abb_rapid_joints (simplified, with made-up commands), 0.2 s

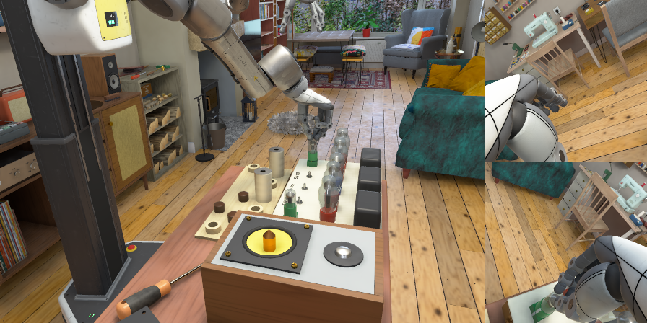R joints 73 49 -108 94 28 -28 82, 697 -156 141, 0 0 -100, 91 42 0, 0, tips 17 42 133, 26 60 135, 6 58 133, -11 43 70. L joints 58 46 -45 116 44 -95 65, 676 167 397, 0 0 -100, -100 0 0, 104, tips 9 10 133, 25 -112 135, 7 -113 135, -11 -113 131. Torso joints 859. Camera 607 -1113 488, -11 91 -40, 99 9 -5
T_ROB_R: MoveAbsJ [73.1,48.9,-108.5,93.5,27.8,-28.4,81.7], v10, fine, tool0;
T_ROB_R: g_MoveTo 0.1;
T_ROB_R: Set_thumb [17.3,42.5,133.4];
T_ROB_R: Set_index [25.6,60.0,135.3];
T_ROB_R: Set_middle [6.5,57.5,133.0];
T_ROB_R: Set_ring [-11.1,43.2,70.3];
T_ROB_L: MoveAbsJ [57.5,46.4,-44.9,115.6,43.6,-94.8,64.8], v10, fine, tool0;
T_ROB_L: g_MoveTo 103.7;
T_ROB_L: Set_thumb [8.8,9.9,133.1];
T_ROB_L: Set_index [24.9,-112.5,134.8];
T_ROB_L: Set_middle [6.5,-112.6,135.3];
T_ROB_L: Set_ring [-11.4,-113.3,131.3];
Set_torso [859.2];

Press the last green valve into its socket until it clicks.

T_ROB_R: MoveAbsJ [71.4,47.8,-108.1,91.8,26.9,-27.9,81.7], v50, fine, tool0;
T_ROB_R: g_MoveTo 0.0;
T_ROB_R: Set_thumb [17.3,44.5,132.4];
T_ROB_R: Set_index [24.6,58.0,134.3];
T_ROB_R: Set_middle [6.5,58.5,134.0];
T_ROB_R: Set_ring [-11.2,43.3,71.1];
T_ROB_L: MoveAbsJ [57.6,46.3,-45.0,115.2,43.7,-94.6,64.6], v10, fine, tool0;
